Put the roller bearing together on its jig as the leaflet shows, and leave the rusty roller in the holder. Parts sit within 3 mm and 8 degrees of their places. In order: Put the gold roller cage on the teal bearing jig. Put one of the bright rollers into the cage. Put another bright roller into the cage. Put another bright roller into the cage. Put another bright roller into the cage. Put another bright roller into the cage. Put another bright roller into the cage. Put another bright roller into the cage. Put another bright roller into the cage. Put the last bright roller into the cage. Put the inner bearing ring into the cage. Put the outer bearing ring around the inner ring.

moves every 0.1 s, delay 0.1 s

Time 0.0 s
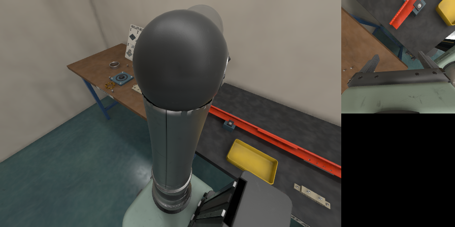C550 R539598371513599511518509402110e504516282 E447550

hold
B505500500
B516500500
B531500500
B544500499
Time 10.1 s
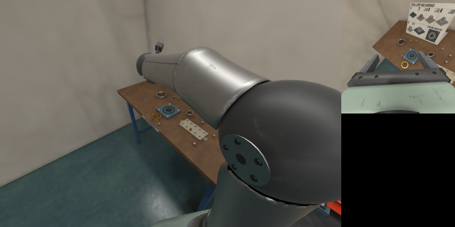C540 R485561398496549587596525490110e532520269 E490540

R510501511500501504500e528503519
R512507514499502503500e525505523
R512513518497503503500e522507528
R510520520497503502500e518508532
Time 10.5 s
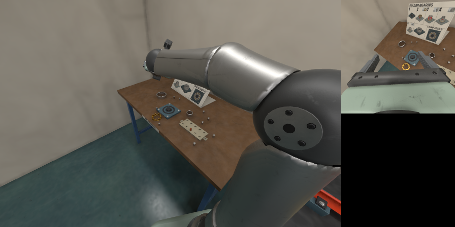C540 R490562404495550586594530488110e543522280 E490540

R507527522496503501500e514510534
R503533522496503500500
R499538521496503499500
R496541520496502497500
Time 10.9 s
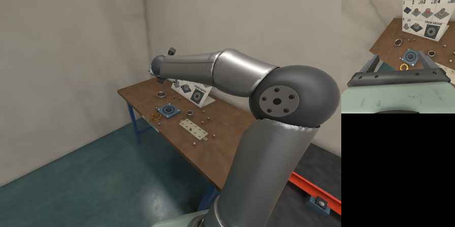C540 R493575414499555583593530481110e547528296 E490540

R493544518496502496500
R490545516497502495500e489516533
R488545513497501495500e485516530
R486544510497500494500e484517528
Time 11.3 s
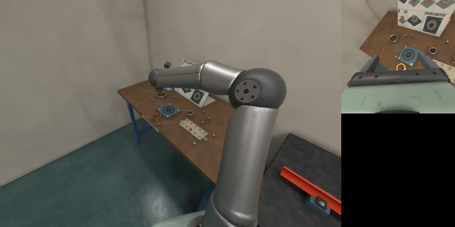C540 R489595422505560580595523477110e543535311 E490540

R486543509498500494500e482517526
R485540507499500494500e481517524
R485537504500500493500e480516521
R485534503500499493500e480515517
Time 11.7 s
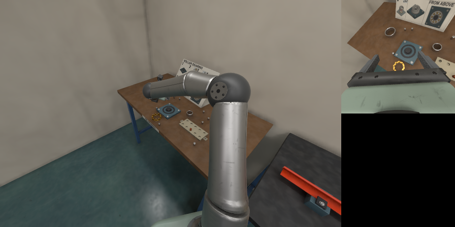C540 R483614425511561578596513476110e534543322 E490540

R486531502500499494500e481514514
R488526501500499495500e483512512
R489522500500499495500e485510509
R491518499501499496500e487509507
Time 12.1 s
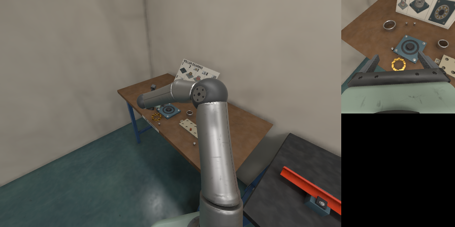C540 R477627426515560578597504478110e526549328 E490540

R493514499501499497500e491507505
R496510500500499498500e493505504
R497506500
hold
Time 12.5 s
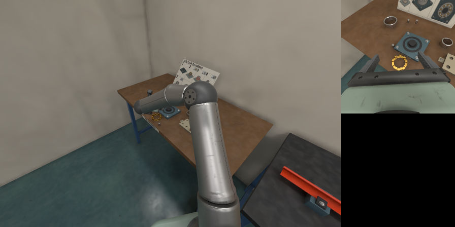C540 R474633426517559579598500479110e523551330 E490540

hold
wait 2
R500501500
R500507500e500507500
R500516500e500516500
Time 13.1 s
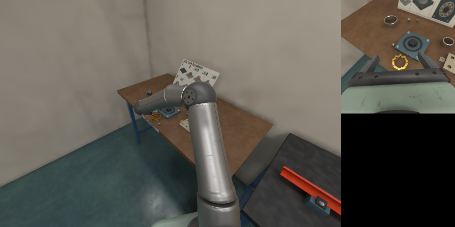C540 R474633426517559579598500479110e523551330 E490540

R500522500e499521500
R500524500e499522501
R500524500e499522502
R500521500e500520501
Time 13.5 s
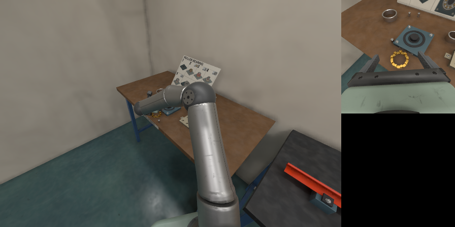C540 R474634426517559579598500479110e523550330 E490540

R500515500e500518499
R500508500e501513497
hold
hold
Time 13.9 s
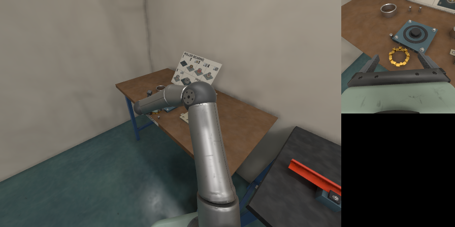C540 R474632426517559579598500479110e523551330 E490540

hold
hold
R502504506500500499476
R503508512
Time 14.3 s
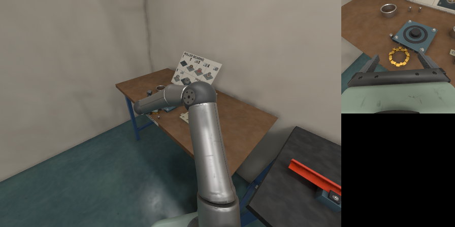C540 R474633427517559579598500479109e523552330 E490540

R504513515
R504515514
R502516508
R500514502
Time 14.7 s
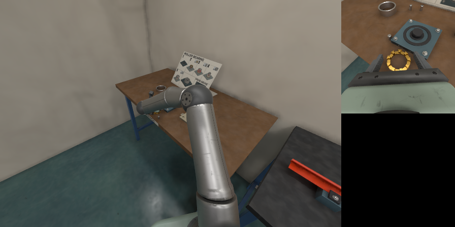C540 R475639432517559579598499479086e522557334 E490540

R500508500
hold
hold
R500500500501500500460
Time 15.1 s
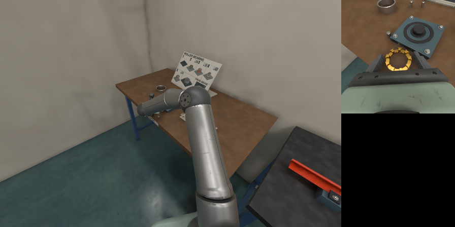C540 R475641432517559579598499479086e522558335 E490540

R500500500501500500460
R500500500500500500460
R500500500500500500490
R500498500500500500490
R500492500500500500490
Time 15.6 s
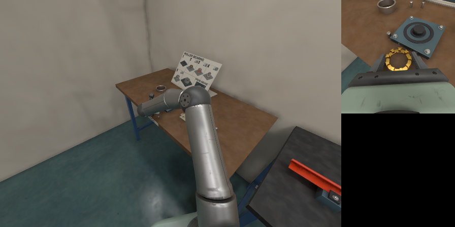C540 R475641432517558580598500479073e522557335 E490540

R501484501
R503476502500499500500e508489493
R507471505500497500500e513487492
R516478512500492500500
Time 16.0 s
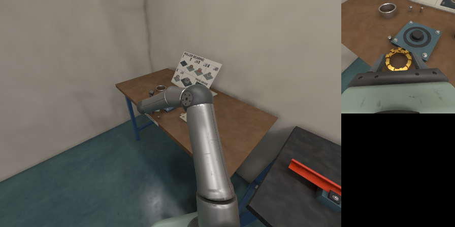C540 R476635433517558580598500480073e523555333 E490540

R524490520500487500500
R532498525500484500500
R533500525500483500500
R531501523500484500500
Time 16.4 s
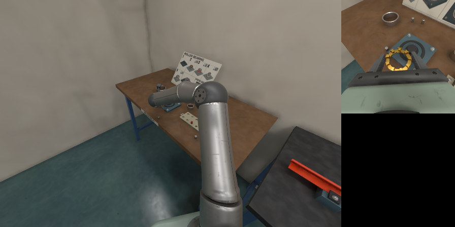C540 R488629442500558581600499501073e537552331 E490540

R526503520500487500500e526508505
R516506516500492500500e517511507
R507508510500496501500e507509506
R501507505
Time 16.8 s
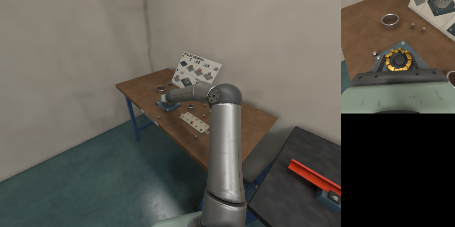C540 R497631450486559580599499517073e544556334 E490540

R501503502
R499501501
hold
R500501500
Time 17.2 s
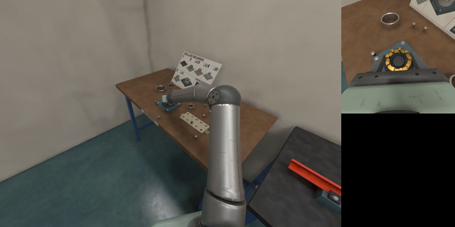C540 R497633451486559580598500518073e544556334 E490540

hold
hold
hold
R500504500500499500500
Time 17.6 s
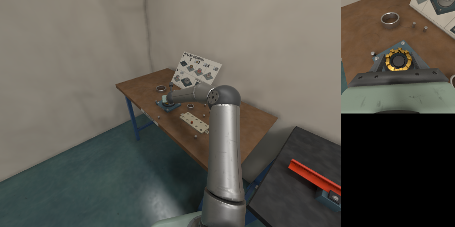C540 R497633451486559580598500518073e544557335 E490540

R500508500
R500510500500499500500
R500508500500499500512
R500504500
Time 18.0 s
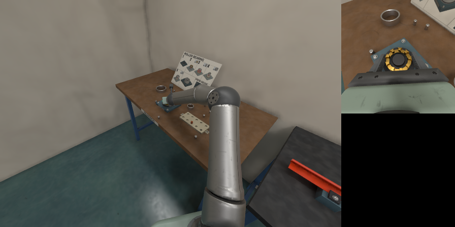C540 R497637451484559579598500519078e545559336 E490540

R500501500
hold
R500500500
R500493500
R500485500501500500525
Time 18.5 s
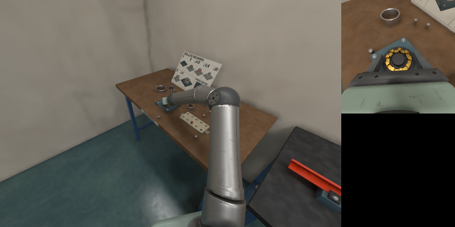C540 R497637451484559579598500519085e545558336 E490540

R498478502
R495478507501499500500
R486487517504496501500
R478496528507494502500
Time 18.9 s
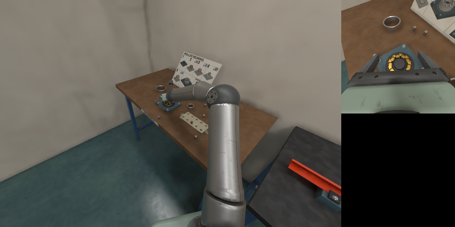C540 R495628454483557581598500521110e542557335 E490540

R472502537508492503500e494535524
R468502540509491503500
R468502542510491504500
R469503541510491504500
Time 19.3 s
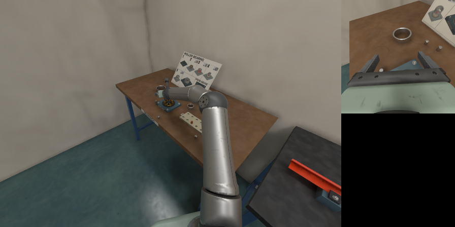C540 R482629470471546584594501533110e536573346 E490540

R474504538509493503500
R476502534508494502500
R480502527506495502500
R486505518504497501500
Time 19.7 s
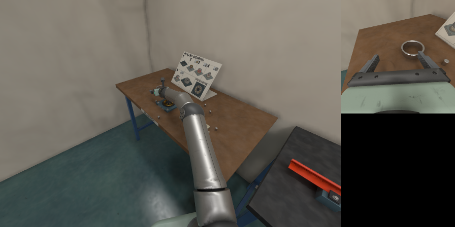C540 R471630485460534585590500543110e516592351 E490540

R496507511502499500500
R497504505
R499502502
hold
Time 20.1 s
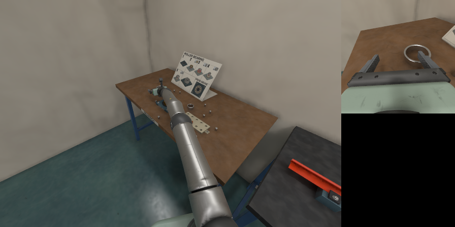C540 R469632489458532585589499545110e513601352 E490540

hold
hold
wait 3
R501500501
hold
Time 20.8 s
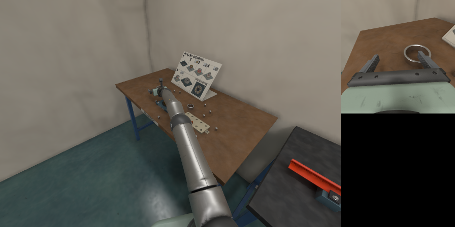C540 R469632489458532585590499545110e513602352 E490540

R500501500
hold
hold
R500502501500500501500
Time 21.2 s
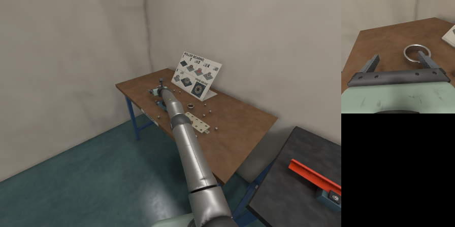C540 R469633490458532585590499545110e513602352 E490540

R499506503
R498509503
R497508501
R499504500
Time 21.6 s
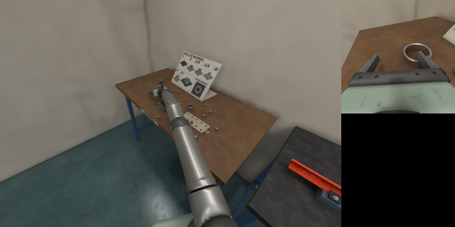C540 R469635490458531585590500545110e513608352 E490540

hold
R499500498498500499500
R500501495495500498500
R500501492493500497500
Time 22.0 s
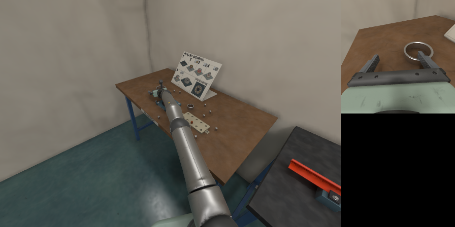C540 R468636490458534584589500545110e512606352 E490540

R501502491492500496500
R499502489492500496500
R496502487493500497500
R493502485494500498500
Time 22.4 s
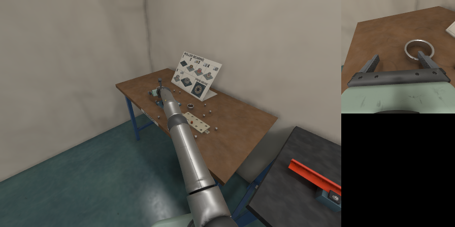C540 R468636486460544580589500545110e509600351 E490540

R490502484495500498500
R487502484
R484501484498500499500
R482501483
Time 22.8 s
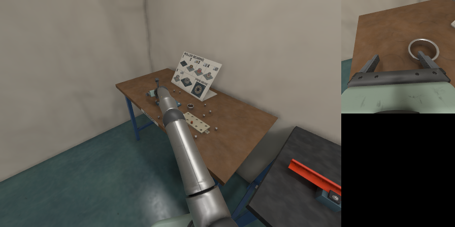C540 R464637479461551577589500545110e503588346 E490540

R480502482498500500500
R480502482497500500500
R480503482
R481504484498500500500
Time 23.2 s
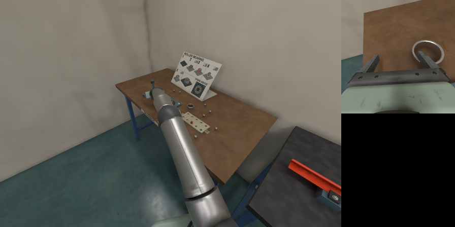C540 R456636471462553576590499545110e498580341 E490540

R484503487
R489499491
R495494497
R499488501
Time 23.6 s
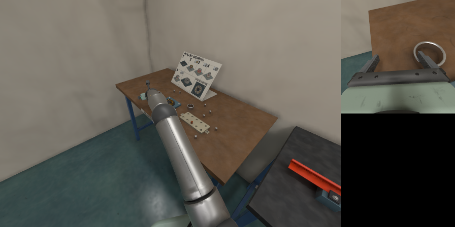C540 R451636467463554576590499544110e495577339 E490540

R501486502
R501489502499500500500
hold
hold
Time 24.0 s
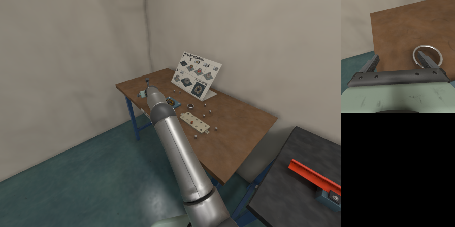C540 R451631467463555575589500545110e494577338 E490540

R502499499500500500460
R507499496500498500460
R514499491500497500460
R526498484500495500460
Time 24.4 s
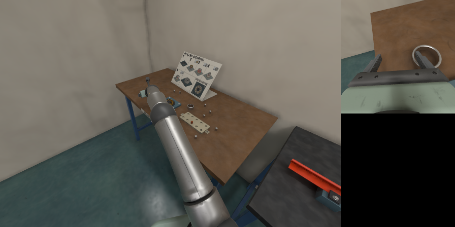C540 R453631466462555574589500546081e496575338 E490540

R534497476500492500460
R540496473499491500487e559465495
R538496472499491500500e554472493
R533497476500492500500e541480492
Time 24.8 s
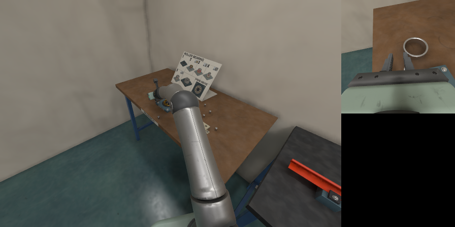C540 R469630456454555569583500556028e522558335 E490540

R525500482500494499500e528488493
R513506491499496499500e515497499
R504509499499498500500
R500508502
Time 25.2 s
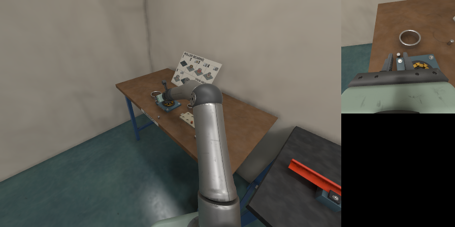C540 R478630449449555566579500562028e530556335 E490540

R500505501
hold
R500500501
hold
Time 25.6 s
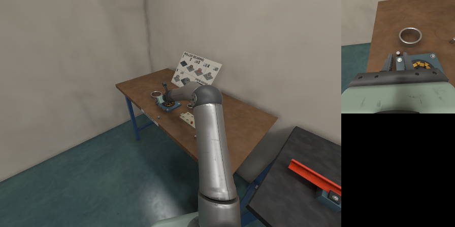C540 R478632450449556565578500562028e530557335 E490540

hold
R496502505
R491505510
R487509514
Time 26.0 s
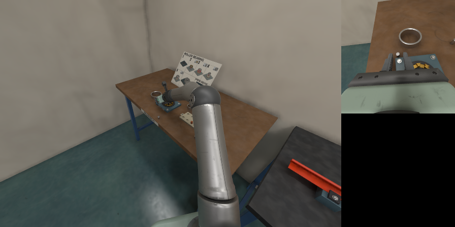C540 R476633452449556565578500562028e529557336 E490540

R487511515
R492513510
R498512504
R501506501
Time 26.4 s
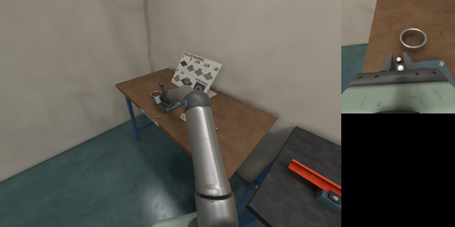C540 R472638456449556565578500562028e524564340 E490540

R500503500
hold
R500500500499500500472
hold
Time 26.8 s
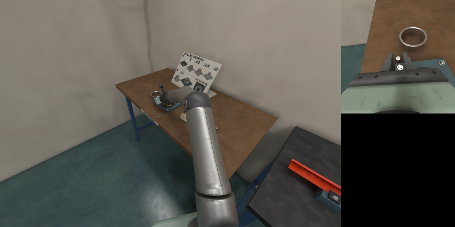C540 R472639457449556565578500562027e524565341 E490540

hold
hold
R500499500
R500492500
R501483500
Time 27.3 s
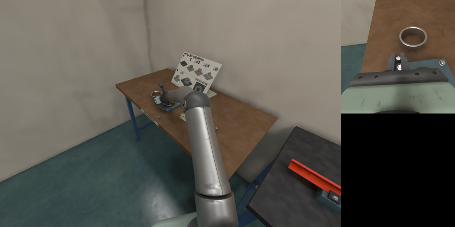C540 R472639456449556565578500562013e524565340 E490540

R505474500500501500500
R511470500500503500500
R526478499500507500500
R539491499500511500500
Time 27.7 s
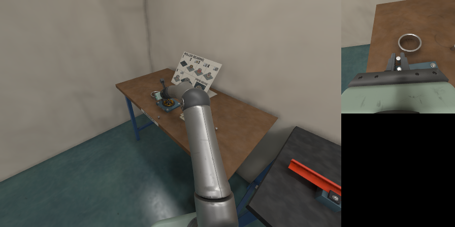C540 R476627457451556567581500559013e523558335 E490540

R543498500500512500500
R537501500500510500500
R524506502500507500500
R509509504
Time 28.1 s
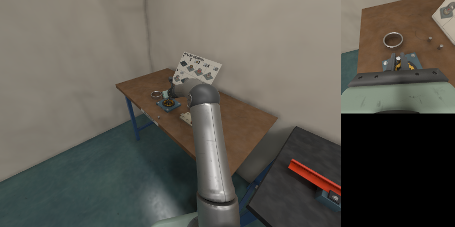C540 R493627457462556574589501545013e529554333 E490540

R501508503
R500504502
hold
hold
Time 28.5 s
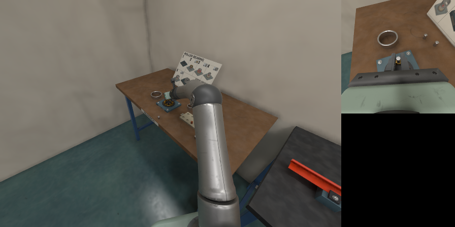C540 R494630458463556574590501544013e530556335 E490540

R500500500
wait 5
R499500500
hold
hold
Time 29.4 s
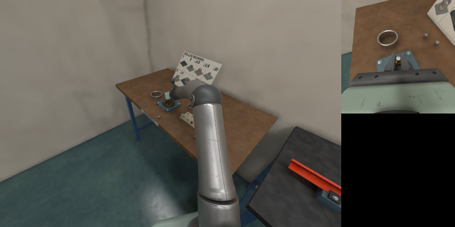C540 R494630458463556574590501544013e530556335 E490540

hold
R500503501
R500507501500500499500
R500509501
R500508500501500500510
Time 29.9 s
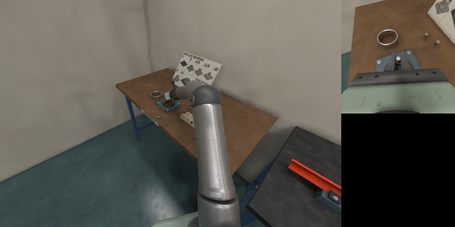C540 R494631458463556574590500544013e530557335 E490540

R500505500500500500504
hold
R498500500500500500500
R501500500
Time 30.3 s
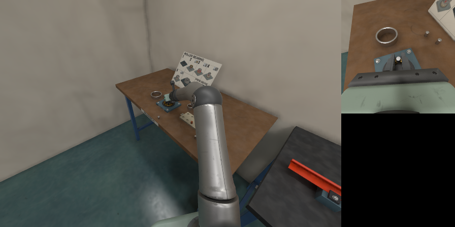C540 R494633458464556574590500544017e531558336 E490540

R500494500
R500487501500500500511
R503484505501501501500
R507485511503503501500
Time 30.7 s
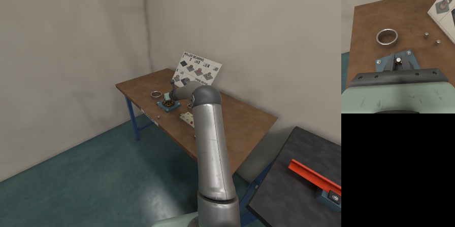C540 R494630459464556575590500544028e529556335 E490540

R514492522505506501500
R519500533506508502500
R524504539507509503500e528533522
R523503539508510503500e543542523
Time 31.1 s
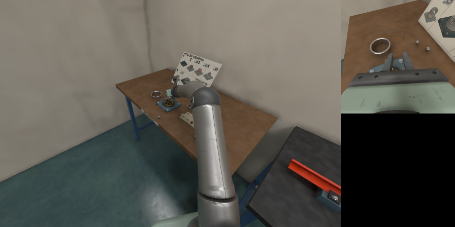C540 R501628470470549582594499535028e535565341 E490540

R526502539509510503500e536545521
R523503536507509502500e517544518
R514504527505506502500e500533514
R506507516e490519508
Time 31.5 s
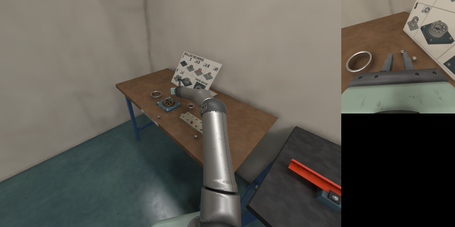C540 R510629485480539590598500522028e543582349 E490540

R500505509e489511505
R498503505e492506503
Re496502501
R499499501501500500500
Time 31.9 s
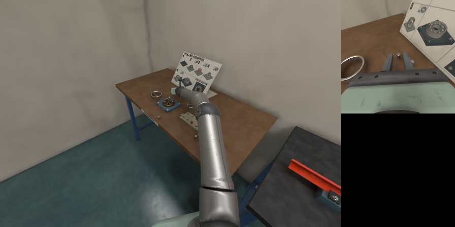C540 R511632489481538591598500521028e539585350 E490540

hold
hold
R501502504e484502501
R500503507e469505502
